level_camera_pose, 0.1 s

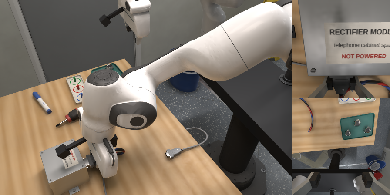R -49 433 786, 0 100 0, -38 0 93, 80. L -152 627 419, -19 98 -10, -48 0 88, 28. Camera 670, -1 68 73, 100 1 0
R488608446500600500462500593080 L462657355481598490452500588028

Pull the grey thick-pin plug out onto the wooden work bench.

L464657356482598490452500588000
